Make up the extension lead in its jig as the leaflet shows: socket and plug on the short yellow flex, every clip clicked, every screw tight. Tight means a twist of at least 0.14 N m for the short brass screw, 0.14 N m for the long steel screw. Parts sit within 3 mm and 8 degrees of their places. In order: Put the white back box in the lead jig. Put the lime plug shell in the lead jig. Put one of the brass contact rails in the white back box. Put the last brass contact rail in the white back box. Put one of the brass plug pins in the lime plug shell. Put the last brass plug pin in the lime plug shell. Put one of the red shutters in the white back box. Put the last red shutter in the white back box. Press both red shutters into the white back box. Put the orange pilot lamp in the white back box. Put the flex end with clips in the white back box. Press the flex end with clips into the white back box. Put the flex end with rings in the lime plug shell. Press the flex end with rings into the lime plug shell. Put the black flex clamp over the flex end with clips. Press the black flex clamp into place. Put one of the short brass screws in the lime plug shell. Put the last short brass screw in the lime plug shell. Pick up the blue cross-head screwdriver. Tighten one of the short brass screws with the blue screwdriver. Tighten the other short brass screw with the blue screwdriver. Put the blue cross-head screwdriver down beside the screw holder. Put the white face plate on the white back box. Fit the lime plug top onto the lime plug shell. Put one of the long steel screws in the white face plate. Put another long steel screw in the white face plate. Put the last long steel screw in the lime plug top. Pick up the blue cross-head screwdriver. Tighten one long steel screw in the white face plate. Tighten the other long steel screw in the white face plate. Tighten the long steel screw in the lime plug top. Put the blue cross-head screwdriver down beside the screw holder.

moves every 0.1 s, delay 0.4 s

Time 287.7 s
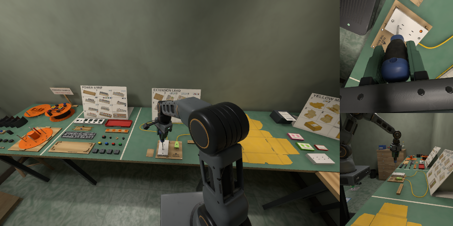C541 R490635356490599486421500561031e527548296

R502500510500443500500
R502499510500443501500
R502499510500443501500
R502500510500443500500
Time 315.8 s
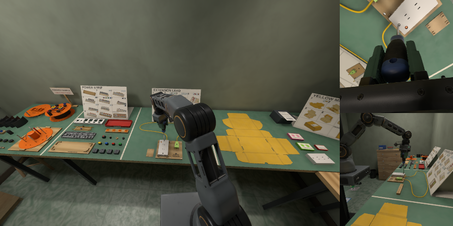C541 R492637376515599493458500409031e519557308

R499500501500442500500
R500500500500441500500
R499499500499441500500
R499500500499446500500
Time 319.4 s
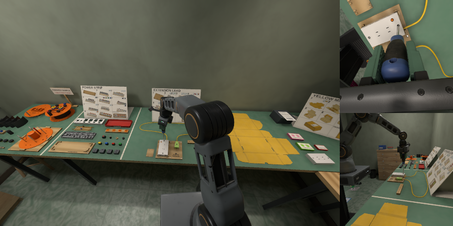C541 R490638376483598504525500597031e527552303

R501499499500446500500
R501500499500444500500
R501500499500444500500
R501500500500444500500
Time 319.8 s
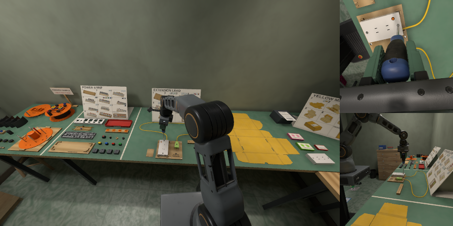C541 R490637376483599500501500600031e527552304

R501500500500444500500
R501501500499448500500
R500503500500467500500
R500506500500492500500
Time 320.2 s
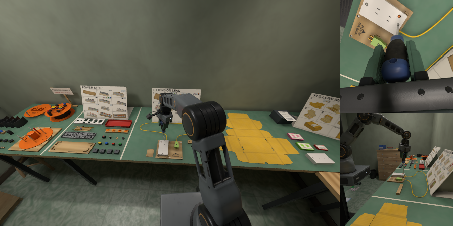C541 R490637375488599488428500569031e525556308

R501505500500523500500
R500503501501548500500
R500502501501558499500
R499502501501561499500
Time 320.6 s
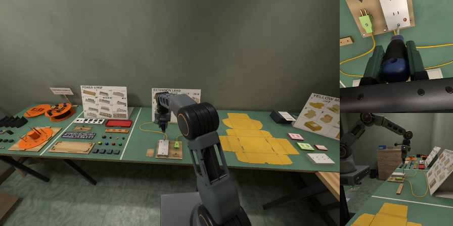C541 R491638375499598483400500506031e522559311

R499503501500561499500
R499503501500561499500
R499503501500562499500
R500503501500558500500
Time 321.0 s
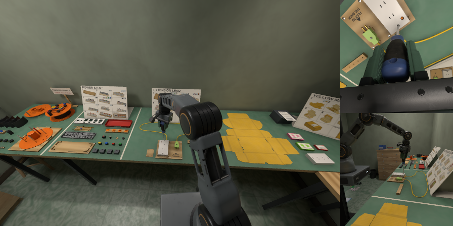C541 R490638376490598486418500558031e524557310

R500503501500537500500
hold
hold
hold
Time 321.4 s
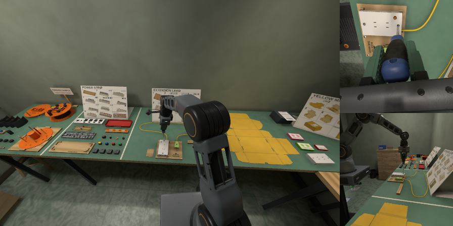C541 R490638376483599501504500600031e526552304

R500502500500495500500
R500500499500489500500
R501498499500491500500
R501496499500493500500
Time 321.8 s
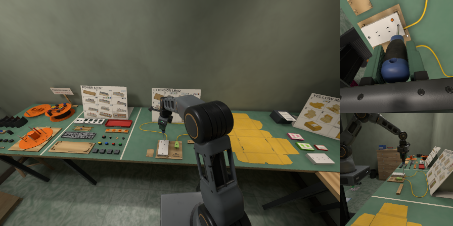C541 R490638376484599504525500597031e526552303

R500495500500476500500
R499497500500454500500
R500499500500443501500
R501500499500442501500
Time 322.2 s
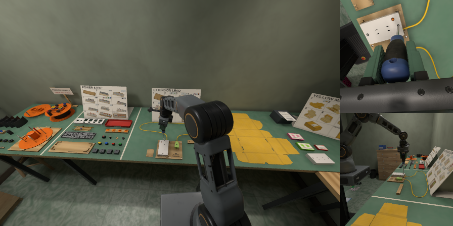C541 R490638376483599502514500599031e527552303

R502500499500442500500
R502500500500442500500
R502500500500441500500
R502500500500441500500
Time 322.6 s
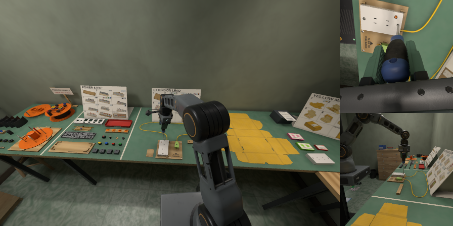C541 R490637376485599493458500591031e526554306

R501499500500442500500
R501500501499442500500
R501500501500442500500
R501500501500442501500
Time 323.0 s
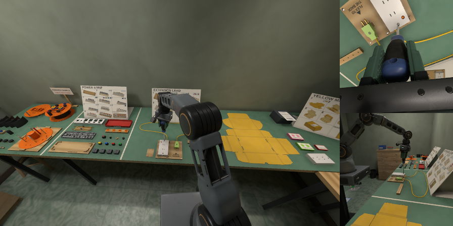C541 R491637375496599484404500527031e523558310

R501499501500441501500
R500500502500441500500
R500500502500442500500
R500500501500442500500
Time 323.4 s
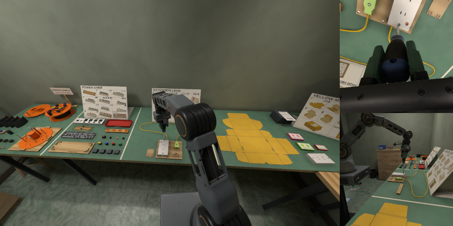C541 R491637376511599487424500435031e520559309

R499499501500442500500
R499500501500442500500
R499500501500442500500
R500500500500441500500
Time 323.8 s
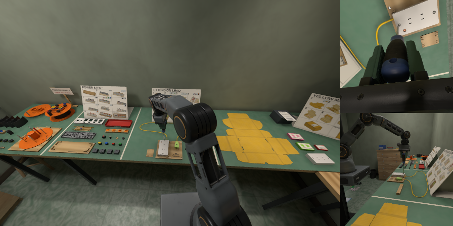C541 R492637377517599500501500400031e520556306

R499500500499441500500
R499500500499446500500
R499503500500466500500
R500505500500491500500
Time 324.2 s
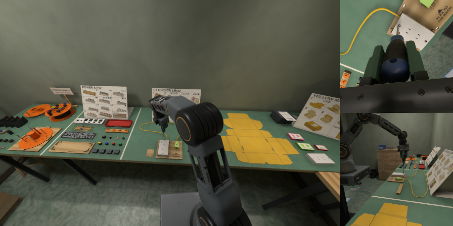C541 R491637377511598514577500437031e522552301

R501506500500521500500
R501506500500543500500
R501506500500554500500
R501505500500556500500
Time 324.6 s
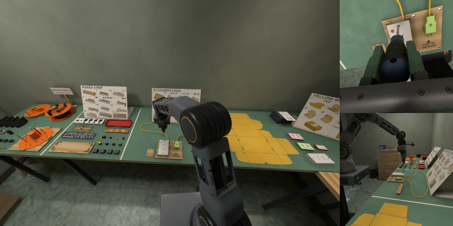C541 R490637377501598518600500494031e524551300

R501505500500556500500
R501505499500556500500
R501505499500557500500
R501505499500557500500
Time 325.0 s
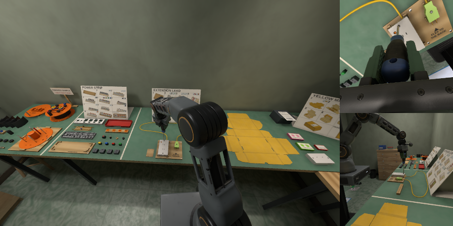C541 R491637377511598514578500437031e521553303

R501505499500556500500
R501505499500556499500
R501505499500556499500
R500505498500556499500
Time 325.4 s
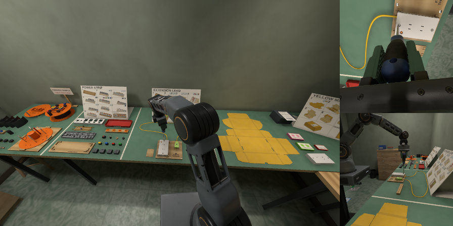C541 R491637377517599501507500400031e519557307

R500505498500556499500
R500505499499556499500
R500505499499557499500
R500505499499557499500
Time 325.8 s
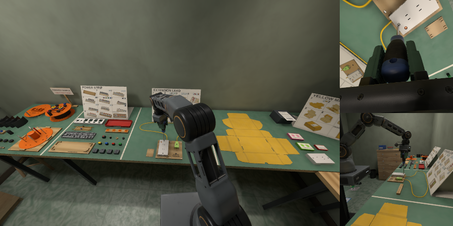C541 R491638376512599489432500426031e520559310

R499505499500556499500
R499506499499556499500
R499506499499556499500
R499506500499552499500
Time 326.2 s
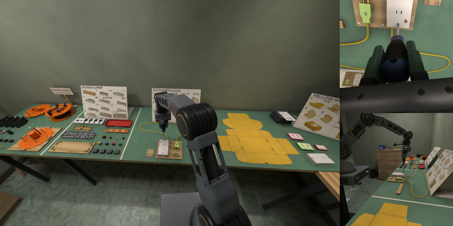C541 R491638376501599483401499489031e522559311

R500506500499533499500
R500506499499513499500
hold
hold
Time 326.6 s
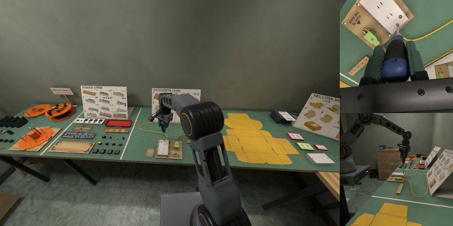C541 R490638376487599489431499572031e525555308

R500500501499495500500
R501496502499488500500
R501495502499476500500
R501497499499464500500
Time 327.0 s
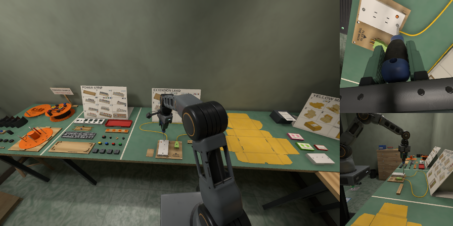C541 R490637376485599492446499584031e525555307

R501499499500453500500
R501500500500447500500
R501500500500444500500
R501500499500443500500
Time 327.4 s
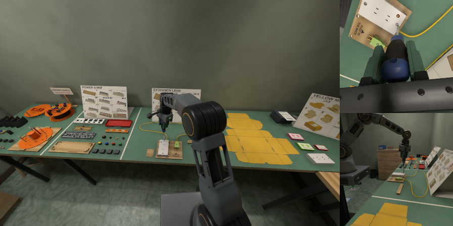C541 R490636376488598487426500567031e525556309

R502500499500444500500
R502500500500444500500
R502500501500444500500
R501499501500443500500
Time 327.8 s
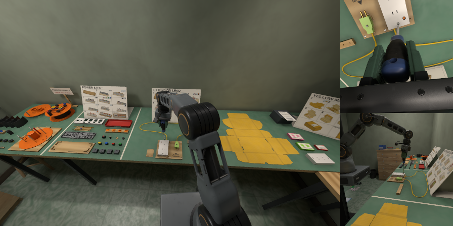C541 R491636376501598483400500494031e522559311

R501499500500443500500
R501500500500444500500
R501500500500444500500
R501500501499444500500
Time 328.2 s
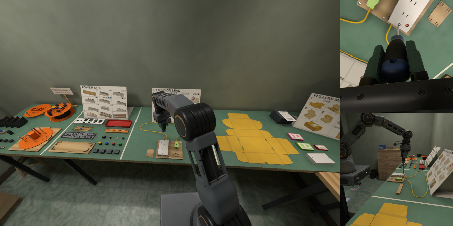C541 R492636376512598488430500429031e520559310

R501500501499444500500
R500500501500443501500
R500499500500443501500
R501499500500445500500
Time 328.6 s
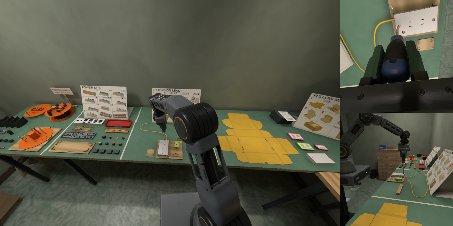C541 R492636376517598503517500402031e520555304

R500500501500450500500
R500500500500458500500
R500500500500475500500
R500499500500491500500
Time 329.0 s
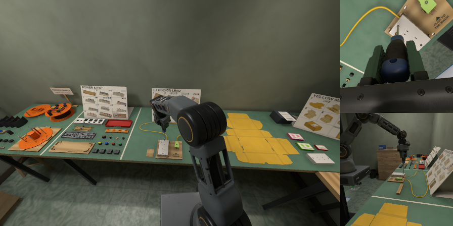C541 R492636377510598514579500439031e522552301

hold
hold
R497502499
R495504499
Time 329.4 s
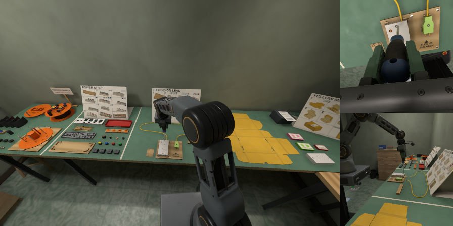C541 R492636377501598518600500495031e525550299

R496505499
R499504500
R501503500
hold
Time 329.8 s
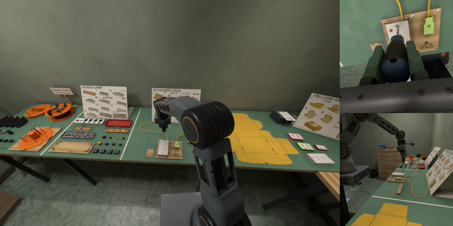C541 R491637376501598518600500495031e524550299

hold
R500502500499524500500
R501502500500544500500
R500502500500533500500
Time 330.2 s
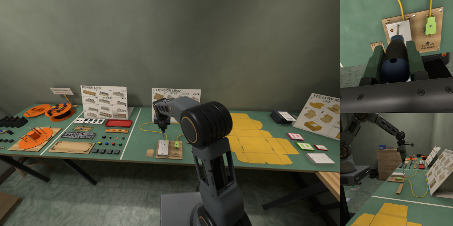C541 R491638376501598518600500495031e524550300

R500502500500513500500
hold
hold
R500502500500512500500
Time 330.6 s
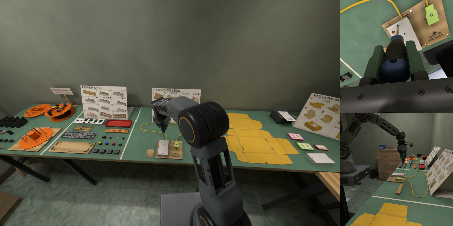C541 R491638376507598516591500458031e523551301

R501502499500522500500
R500502499500517500500
hold
R500502500500502501500
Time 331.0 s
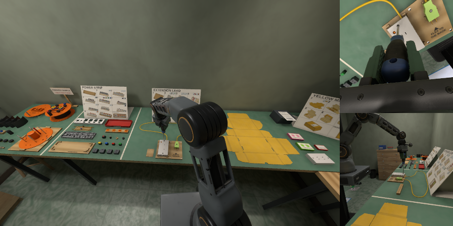C541 R491638376509598515588500452031e522552301

hold
hold
R500502500500512500500
R500502500500522500500
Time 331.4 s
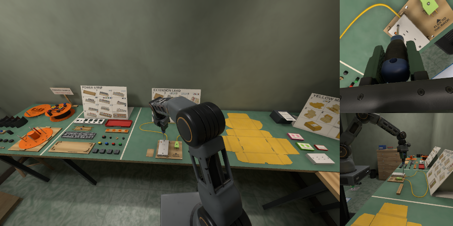C541 R491638376512598513577500436031e521552302

R501502500500517501500
hold
hold
R499502500500501500500
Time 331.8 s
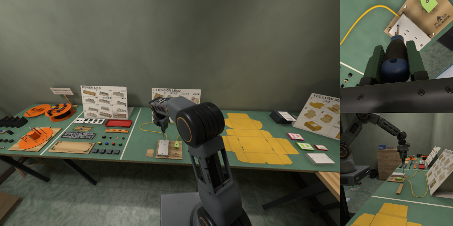C541 R491638376514598511566499425031e521553303

hold
hold
R500502500500512501500
R500502500500522501500
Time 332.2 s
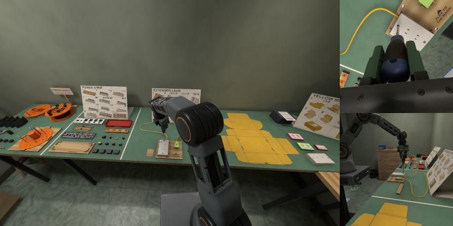C541 R491638376514598511562500422031e521553303

R500502500500517500500
hold
hold
R500502500500513501500
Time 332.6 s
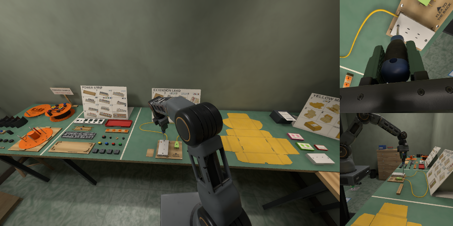C541 R491638376515598509549500413031e520554304

R500502500500522501500
R500502500500517501500
hold
hold
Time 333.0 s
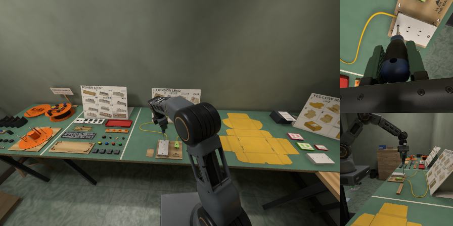C541 R491638376516598507539500408031e520555304

R500502500500513500500
R500502499500522500500
R500502500500517500500
hold
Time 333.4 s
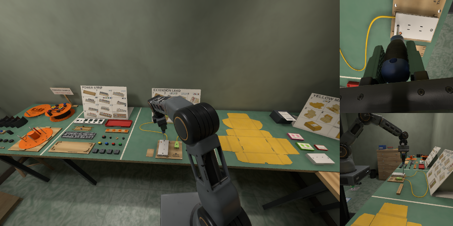C541 R491638376517598504525500403031e520555305

hold
R500502500500495501500
R500501500500491501500
R500499500500493501500
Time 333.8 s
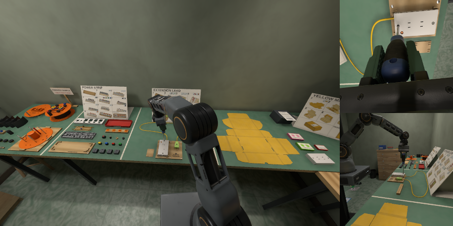C541 R491638376518598501505500400031e519556306

R500497500
R500494500500499500500
R500494500
R500496500
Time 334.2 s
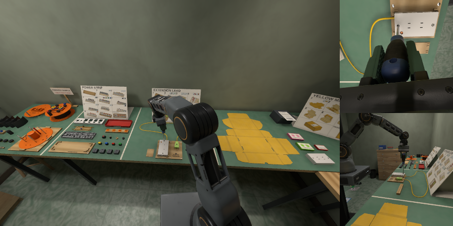C541 R491638376517598502513500401031e519556305

hold
hold
hold
R500503500
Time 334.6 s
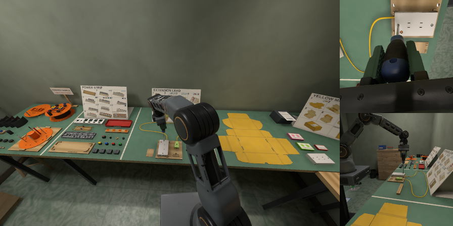C541 R491636376517598502514500401031e520555305

R500506500
R500506500
R500505500500502500500
R500503499500513500500
R500502499500523500500
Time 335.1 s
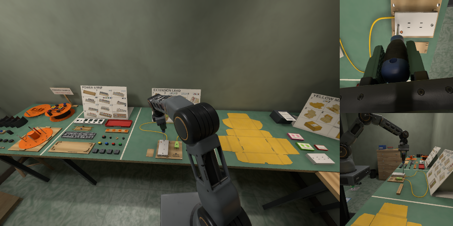C541 R491637376517598502514500401031e520555305

R500502500500518500500
hold
hold
R500502500500508500500
